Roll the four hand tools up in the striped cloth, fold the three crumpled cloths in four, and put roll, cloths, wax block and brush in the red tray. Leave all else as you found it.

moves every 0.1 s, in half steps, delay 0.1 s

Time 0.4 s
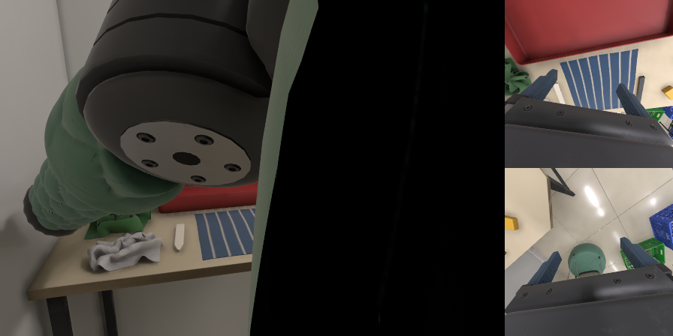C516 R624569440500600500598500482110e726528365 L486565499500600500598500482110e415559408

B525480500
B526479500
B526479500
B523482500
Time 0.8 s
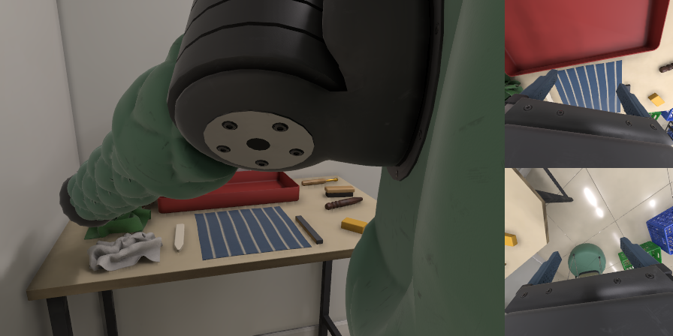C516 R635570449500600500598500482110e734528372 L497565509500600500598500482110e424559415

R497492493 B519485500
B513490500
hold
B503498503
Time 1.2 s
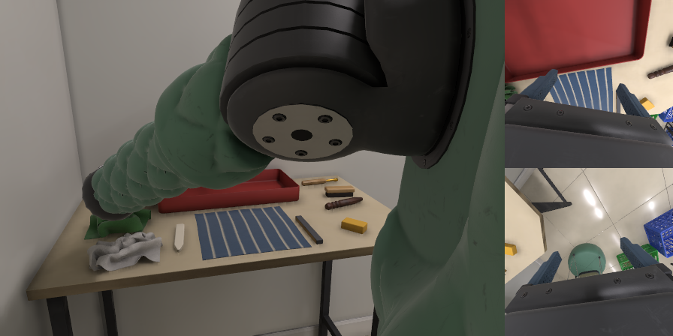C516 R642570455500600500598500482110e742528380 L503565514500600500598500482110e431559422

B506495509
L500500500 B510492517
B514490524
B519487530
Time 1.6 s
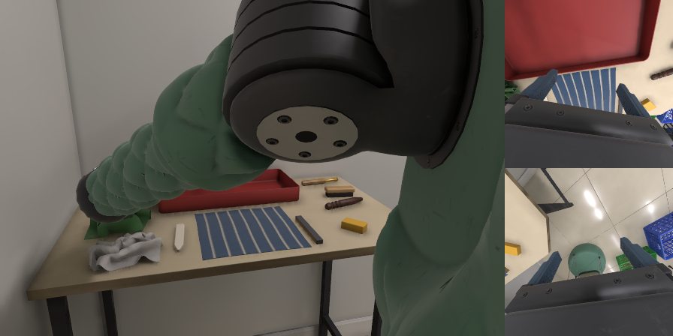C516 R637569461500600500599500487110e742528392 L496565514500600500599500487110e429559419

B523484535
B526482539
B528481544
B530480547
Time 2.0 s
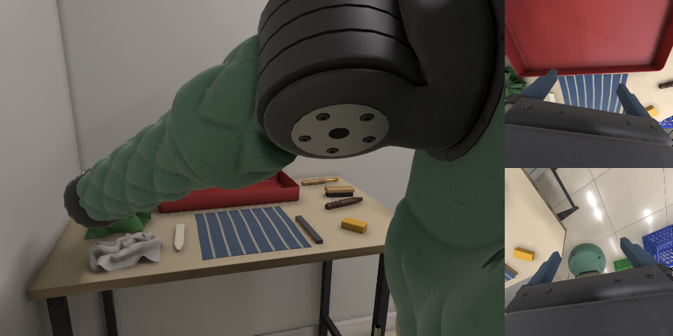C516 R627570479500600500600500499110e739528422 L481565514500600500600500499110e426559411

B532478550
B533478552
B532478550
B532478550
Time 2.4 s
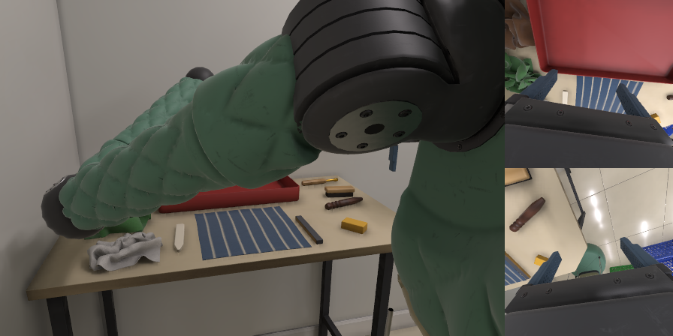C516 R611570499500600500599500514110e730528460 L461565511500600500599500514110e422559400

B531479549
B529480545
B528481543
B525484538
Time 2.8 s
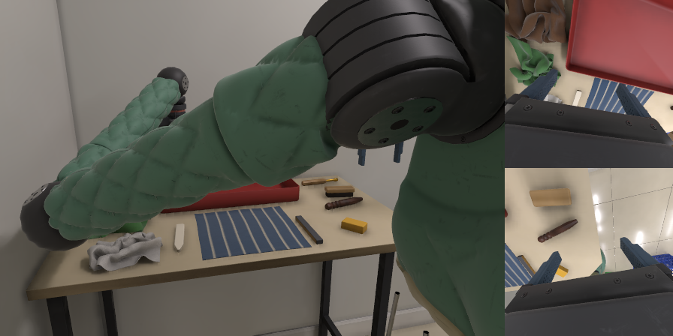C516 R595570513500600500596500527110e720528485 L445565505500600500596500527110e421559392

B520486532
B516488526
B513490522
B509494514
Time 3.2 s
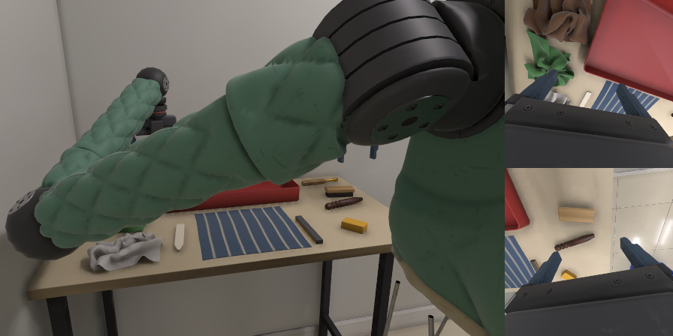C516 R582570522500600500593500536110e707528511 L433565500500600500593500536110e420559384

B505497507
hold
hold
hold
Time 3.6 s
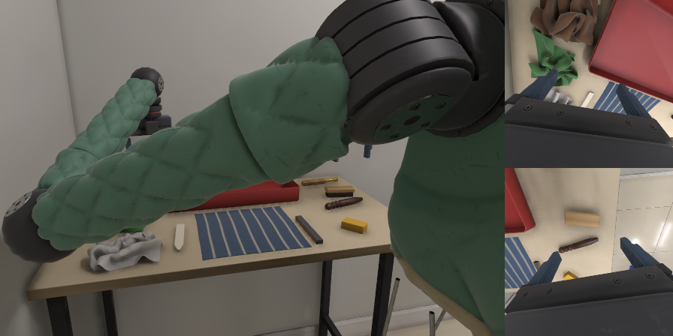C516 R580570523500600500593500537110e705528514 L431565499500600500593500537110e420559383

hold
hold
hold
R502498498
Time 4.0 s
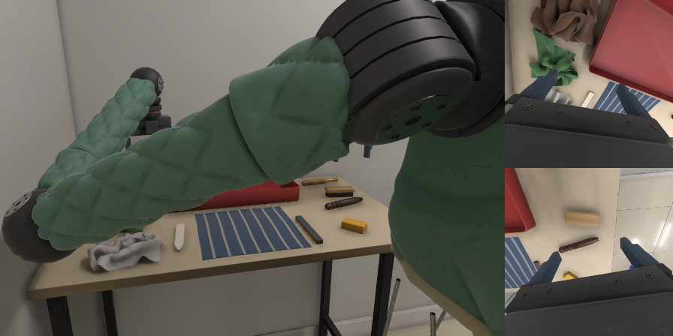C516 R580570524500600500593500537110e705528514 L431565499500600500593500537110e420559383

Re494500501 Le504498509
Re494496501 Le505494507
R502498498e494494501 Le507490505
R502500498e494494499 L502500498e507490505
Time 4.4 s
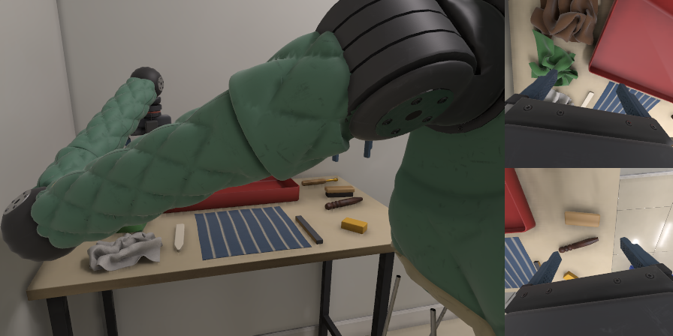C516 R580570523500600500593500537110e705526514 L431565499500600500593500537110e420557382

Re494492499 Le507488505
Re494490499 Le508486503
Re494486499 Le508482503
Re494484499 Le508480501
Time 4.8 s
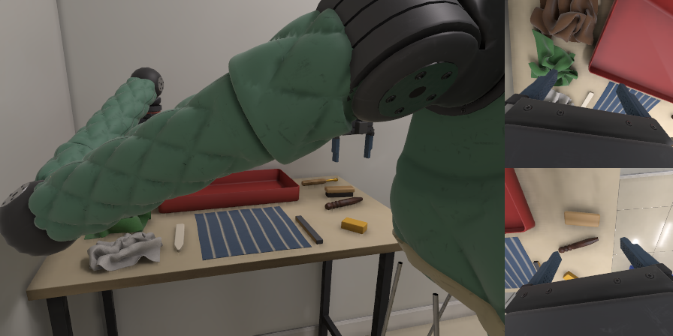C516 R580570523500600500593500537110e705523513 L431565499500600500593500537110e421553381

Re492484497 Le510478502
Re492482497 Le510476502
Re492480497 Le510476502
Re492480497 Le510476502
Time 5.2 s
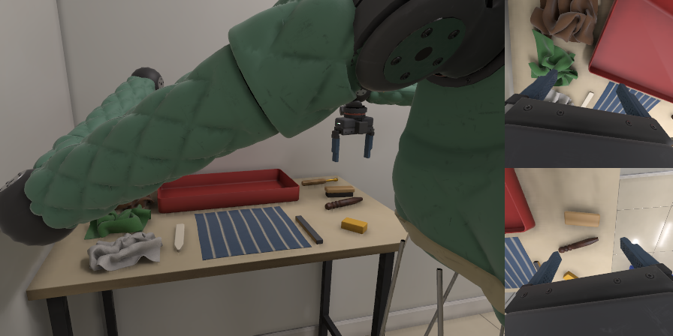C516 R580570523500600500593500537110e706518512 L431565499500600500593500537110e422548379

Re492480497 Le509474504
Re492480497 Le509474504
Re492478499 Le511476504
Re490480498 Le511476504
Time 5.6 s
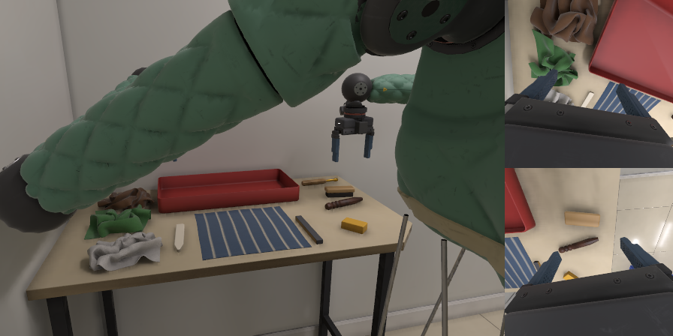C516 R580570524500600500593500537110e706512511 L431565499500600500593500537110e423541377

Re491480496 Le511474506
Re491478496 Le511474506
Re490478498 Le511474506
Re490480498 Le511476508
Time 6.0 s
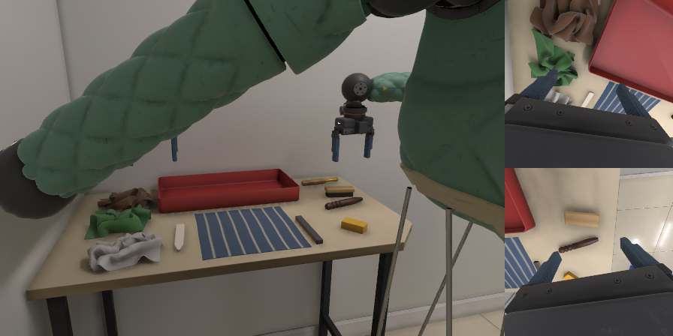C516 R580570523500600500593500537110e705507510 L431565499500600500593500537110e424535375

Re490482498 Le511476508
Re488482498 Le511476508
Re488480498 Le513476508
Re490484498 Le512480510
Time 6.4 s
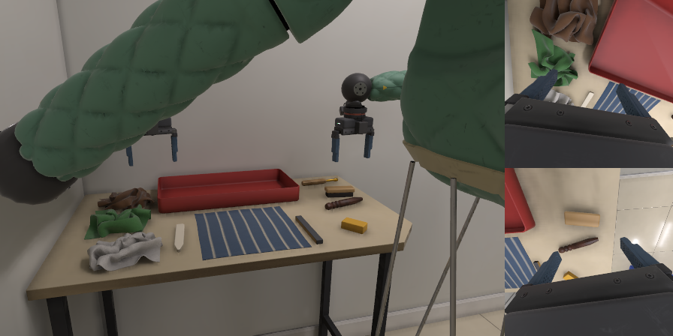C516 R580570524500600500593500537110e705502509 L431566499500600500593500537110e426529374

R502496498e490488498 Le510484512
Re490492500 L503496496e508488512
Re490492500 L502494498e508490512
Le508494514
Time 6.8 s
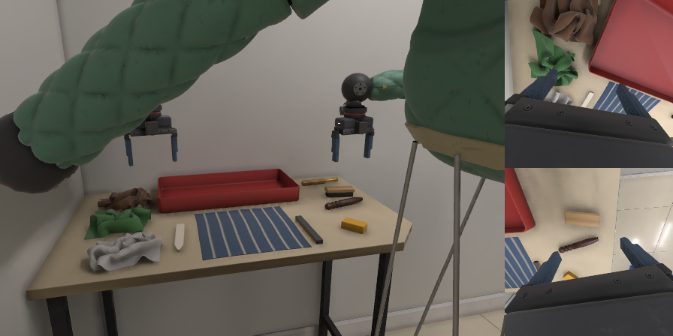C516 R580570524500600500593500537110e704499508 L431565499500600500593500537110e427525373

hold
hold
hold
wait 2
R499496494500500502500
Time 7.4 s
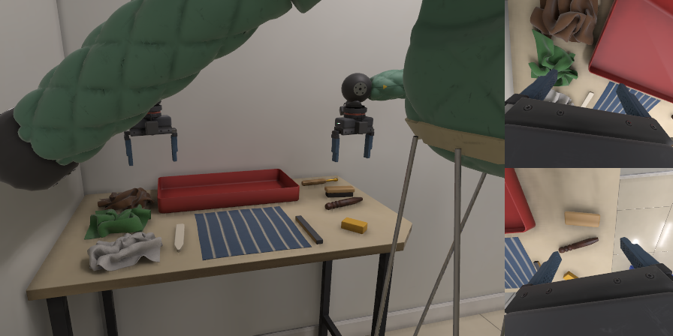C516 R580570524500600500593500537110e704498508 L431565499500600500593500537110e427525373

R494498489497500506500
R488498486493502507500e491502503
R483498481492502511500e491500503
R476498475489502514500e494504501
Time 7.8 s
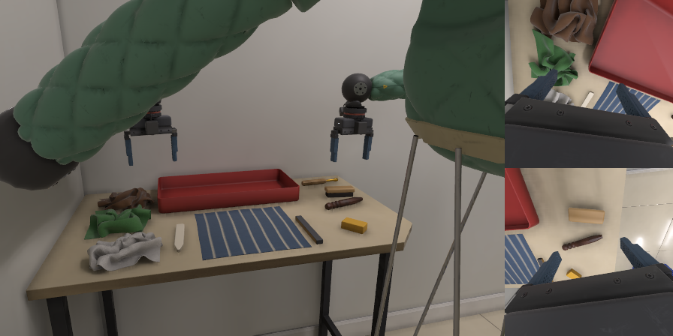C516 R577570521495600496593507536110e705498507 L431565499500600500593500537110e427525373

R471498468487504518500e494510499
R466494463484506520500e494510499
R462492461482506523500e494508499
R457486458479506525500e494510499
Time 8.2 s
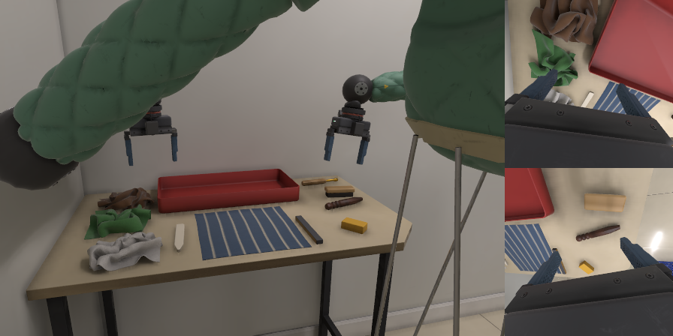C516 R569569513480597484592524531110e705500507 L431565499500600500593500537110e427525373

R453482455477508526500e494512497
R449478454476512530500e497512495
R447470456474516532500e499512496
R445462458470518533500e497514495
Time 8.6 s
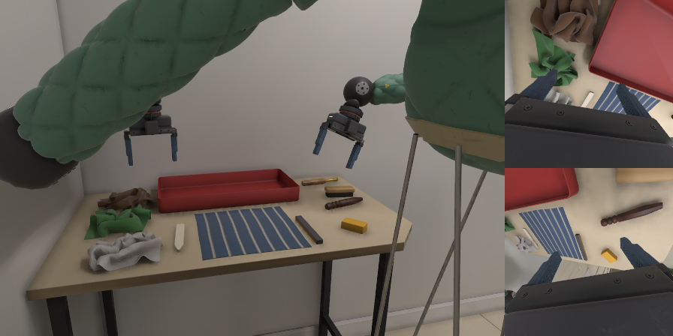C516 R558565503458586470586548516110e706501506 L431565499500600500593500537110e427525373

R442454459467520535500e497514495
R443448465467522535500e497516493
R444444474467526535500e497516493
R446438484465530534500e497516493
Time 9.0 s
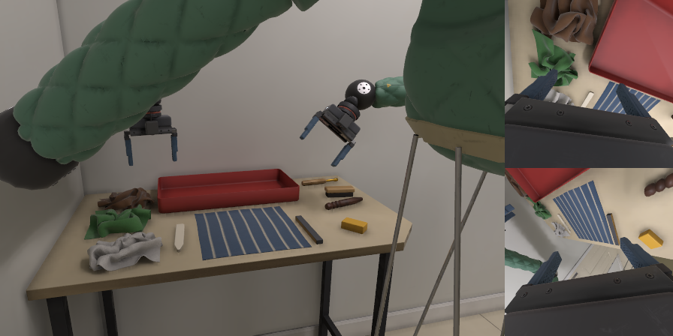C516 R544554496432563461571569488110e707503504 L431565499500600500593500537110e427525373

R450434495463534534500e499518492
R454430508461536534500e499518492
R460432519460540531500e498520489
R468438533458542529500e498524487
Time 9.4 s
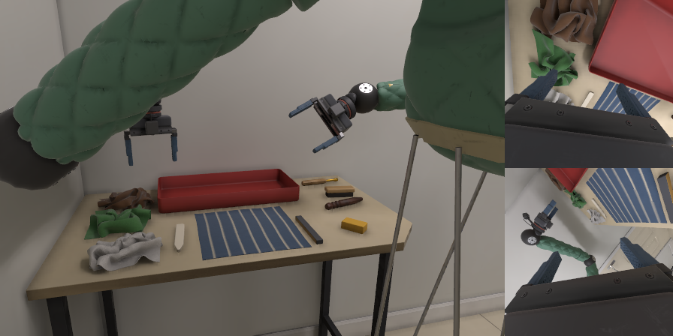C516 R534540498411533469545574450110e708505503 L431565499500600500593500537110e427525373

R475444546457546527500e498524487
R481452558455550522500e498526487
R490462567450552519500e496528487
R499472575444554518500e494528489
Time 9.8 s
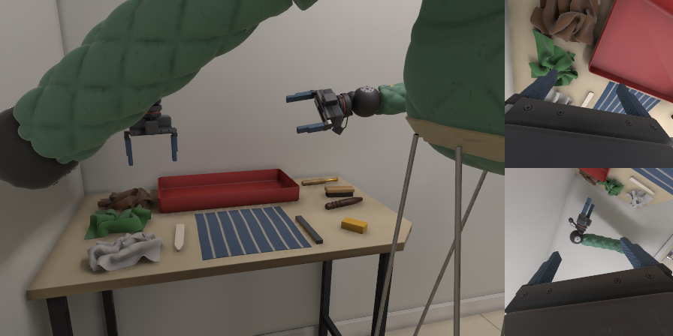C516 R529531508401512493513558420110e709507501 L431565499500600500593500537110e427525373

R506482582438554515500e492528488
R513494588428556516500
R519506587422556514500
R524518582418556516500
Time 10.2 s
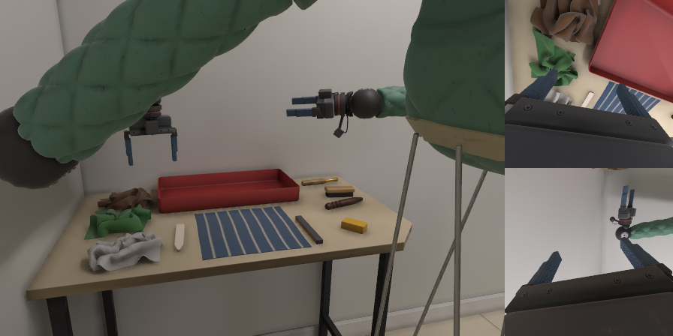C516 R531529530406509534466503406110e708512499 L431565499500600500593500537110e427524373

R529530574416558517500
R536542561414558517500e477520502
R538550548416556515500e476510508
R541556534421556512500e477512506
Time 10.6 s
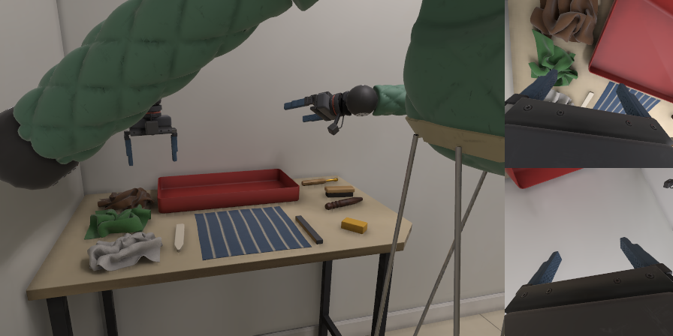C516 R538539544425530559436446445110e705515498 L431565499500600500593500537110e427525373

R544560516423556511500e475514504
R545562500428554507500e477514502
R547560488430552504500e477514502
R545558478437550501500e477514502
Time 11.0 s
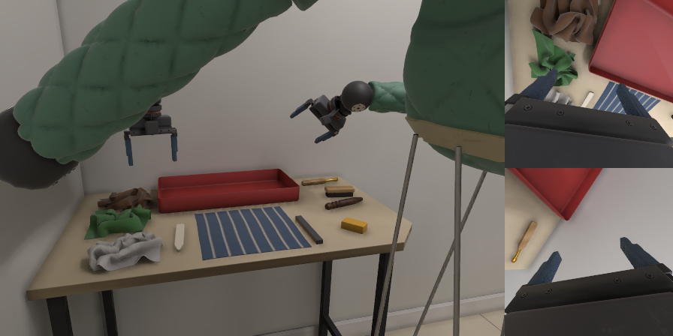C516 R548553545447561560430429510110e702518498 L431565499500600500593500537110e427525373

R544552467442548498500e477512504
R544544459444546496500e479512502 L502496498
R541538454448542493500e479512502
R537530452453538490500e479512502
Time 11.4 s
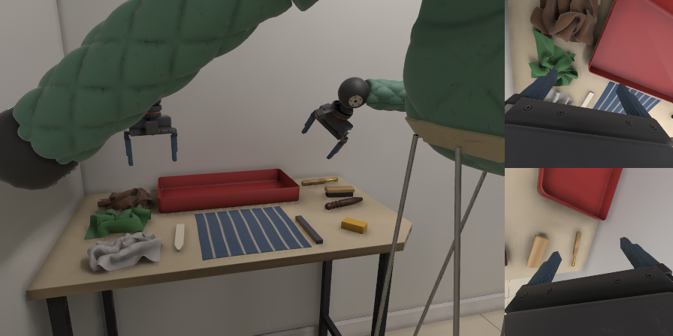C516 R557563537469585543442447562110e700521498 L431565499500600500593500537110e427525373

R536522449459534489500e479510502
R534516449464532487500e483508503
R531512451466528488500e483508503
R528508456470524488500
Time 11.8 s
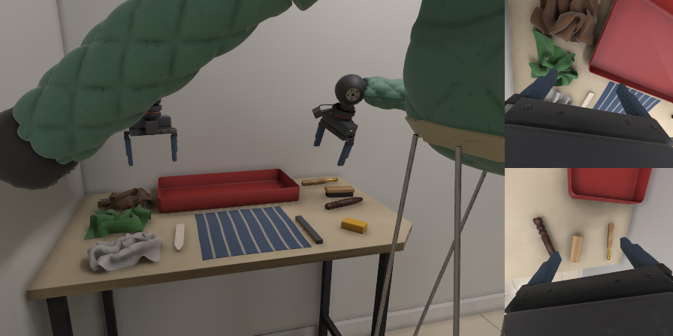C516 R564568526485596522457474586110e697522497 L431565499500600500593500537110e427525373

R526502460476520488500
R523498462478518488500
R520498469481514491500
R517496475485510491500
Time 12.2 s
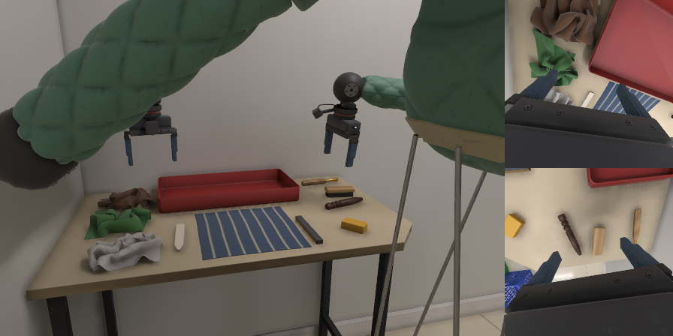C516 R569569518495600506468493594110e696524497 L431565499500600500593500537110e427525373

R514496480489508492500
R511496486493506495500
R508498491496504497500
R505498495498502500500
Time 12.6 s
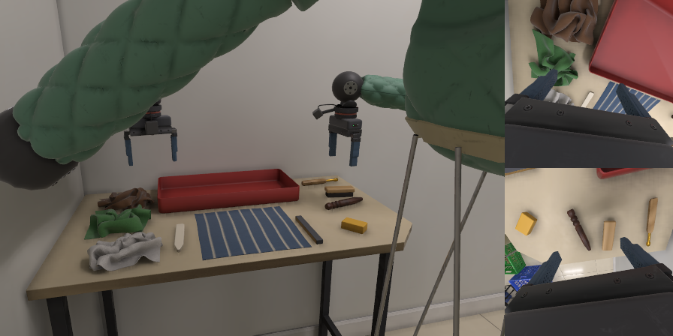C516 R571568515500600500472500596110e695525497 L431565499500600500593500537110e427525373

hold
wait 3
R502496498
hold
R504496499
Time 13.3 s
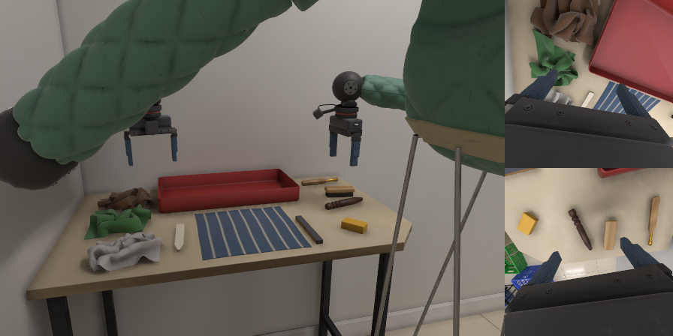C516 R571568515500600500473500596110e695525497 L431565499500600500593500537110e427525373

hold
hold
hold
Le511512516
Le529534519
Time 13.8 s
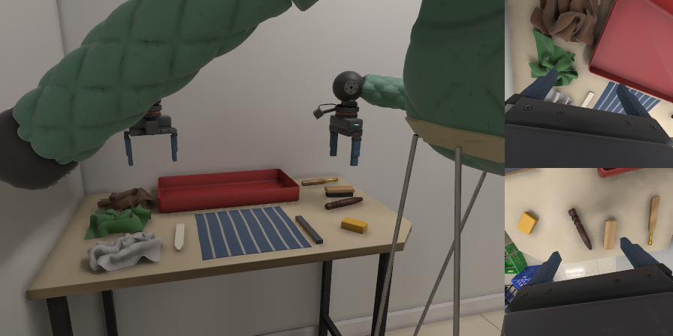C516 R571568515500600500472500596110e696525497 L431565499500600500593500537110e427525373

Le545552522
Le551556523
Le552554526
Le554552528
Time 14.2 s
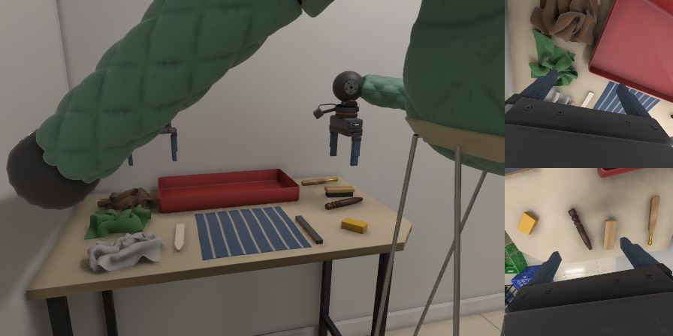C516 R571568515500600500473500596110e696525497 L431565499500600500593500537110e437537375

Le557550531
Le559548533
Le553540532
hold
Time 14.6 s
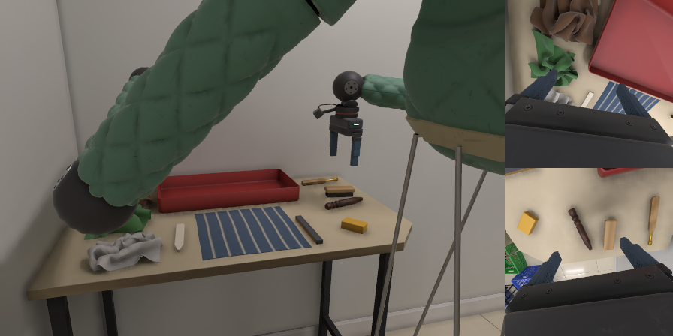C516 R571568515500600500472500596110e696525497 L431565499501600500593499537110e449548379

hold
hold
hold
R497502516502500500485 L509502483500502500490e489494492
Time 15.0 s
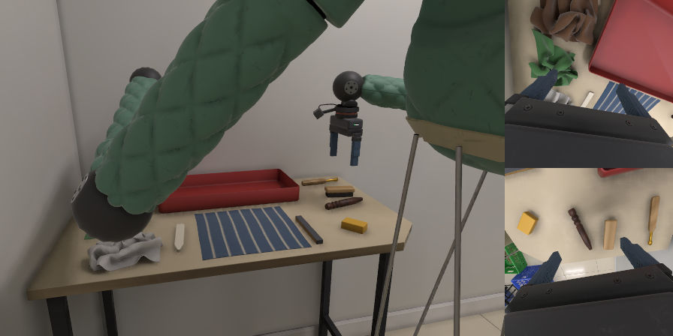C516 R571568515500600500472500596110e696525497 L431565499500600500593500537110e449548380

R491508537502500500470 L520508467500504500480e473486467
R485512558502500500500 L528516448500506500500e459476444
R481516574504500501469 L534520435500508500480e450468430
R480520580506500501500 L537524427500508500500e448462426
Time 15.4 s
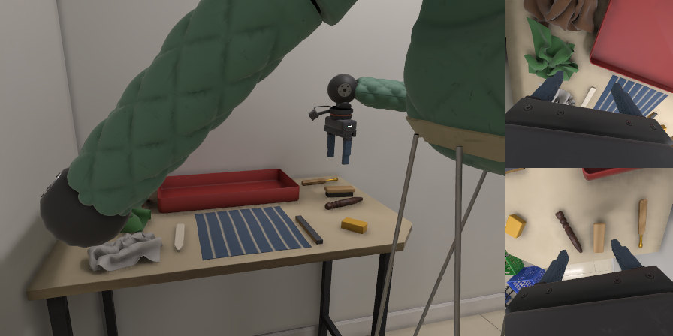C516 R568571527500600502472498596065e691524499 L437569489500600500594501533080e441543366

R481520582506500501485 L539524428500510500490e464470430
R481520584506500501500 L540524426500510498500e483488436
R482522578506500503500 L541524430500508498490
R485526571 L539524430500508500500
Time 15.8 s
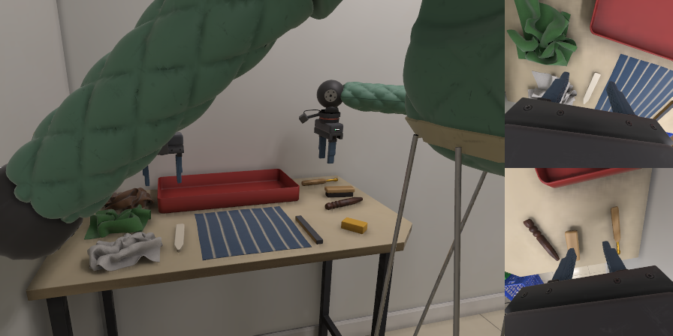C516 R563577545499600505473495596050e684523502 L445575473500600500596500526060e435539348

R487528561504500501500 L539522430500510500490
R491534547 L539522430500510500500
R495538540 L539524430498508500500
R497534528 L531518443498506498500
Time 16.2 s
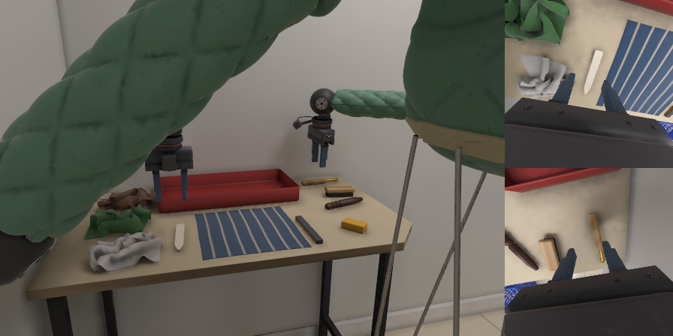C516 R560585557499600506472494596050e677524503 L453581458499600500598501520050e435538334

R499524518 L523512462500504498500
R501510508 L512504480500502500500
hold
hold
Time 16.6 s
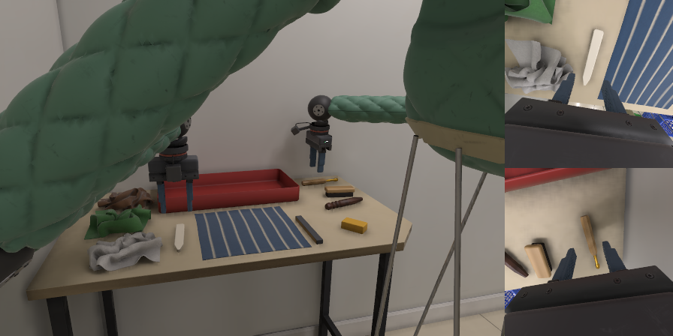C516 R560588560499600507472493596050e676525503 L456583453500600500598500518050e435537328

hold
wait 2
L504496499
L505494497
R502498500
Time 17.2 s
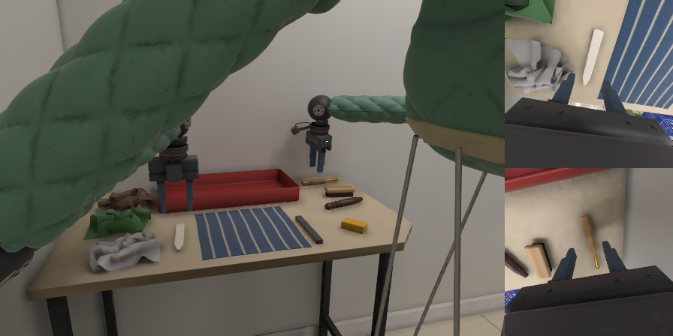C516 R560588559499600507472493596050e676525503 L456582453500600500598500518050e435537328

hold
hold
R506512501500500500492 L502506502500502500496
R512526502498500500500 L501518508500502500492
